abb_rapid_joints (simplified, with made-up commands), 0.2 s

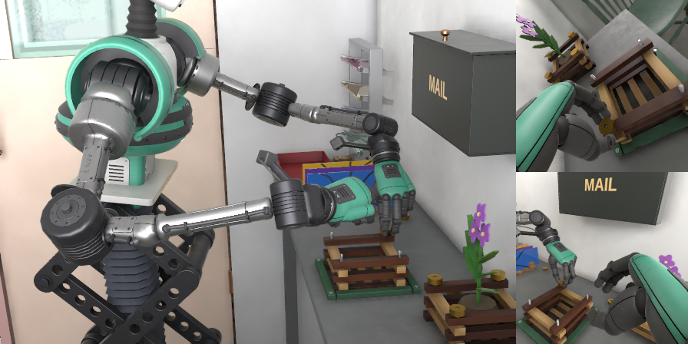R joints -6 54 18 104 118 -59 -30, 454 -297 212, 7 70 -71, 84 34 43, 32, tips 15 23 125, 24 71 126, 6 70 125, -10 40 66, -22 39 59. L joints 67 16 -68 69 80 -61 -38, 549 -51 88, 0 0 -100, -19 98 1, 22, tips 15 -27 125, 24 -64 125, 6 -64 125, -10 -41 57, -22 -41 52. Torso joints 249. Base. Camera 402 -1432 641, -8 95 -29, 100 7 -4
T_ROB_R: MoveAbsJ [-6.3,53.8,17.8,104.2,118.1,-58.7,-30.0], v10, fine, tool0;
T_ROB_R: g_MoveTo 32.4;
T_ROB_R: Set_thumb [14.6,23.2,124.6];
T_ROB_R: Set_index [23.9,70.9,125.9];
T_ROB_R: Set_middle [6.1,70.2,125.3];
T_ROB_R: Set_ring [-10.0,40.1,66.0];
T_ROB_R: Set_little [-21.6,39.0,59.4];
T_ROB_L: MoveAbsJ [67.1,16.0,-67.5,68.6,80.3,-60.6,-37.7], v10, fine, tool0;
T_ROB_L: g_MoveTo 21.6;
T_ROB_L: Set_thumb [15.4,-27.4,124.6];
T_ROB_L: Set_index [23.6,-64.4,125.3];
T_ROB_L: Set_middle [5.9,-63.7,125.4];
T_ROB_L: Set_ring [-10.0,-41.3,57.4];
T_ROB_L: Set_little [-22.0,-41.4,52.4];
Set_torso [248.6];
Set_base [0.0,0.0,0.0];

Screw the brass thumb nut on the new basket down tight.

T_ROB_R: g_MoveTo 32.6;
T_ROB_R: Set_thumb [14.8,23.2,124.6];
T_ROB_R: Set_index [23.9,71.1,125.9];
T_ROB_R: Set_middle [6.0,69.8,125.3];
T_ROB_R: Set_ring [-10.0,40.0,65.3];
T_ROB_R: Set_little [-21.3,38.9,59.5];
T_ROB_L: MoveAbsJ [64.9,19.9,-69.4,80.0,61.6,-55.7,-4.4], v300, fine, tool0;
T_ROB_L: g_MoveTo 26.3;
T_ROB_L: Set_thumb [15.4,-24.9,124.6];
T_ROB_L: Set_index [23.6,-68.0,125.3];
T_ROB_L: Set_middle [5.9,-66.8,125.4];
T_ROB_L: Set_ring [-10.1,-41.4,57.4];
T_ROB_L: Set_little [-21.7,-41.3,52.5];
Set_base [-0.1,-0.1,0.0];
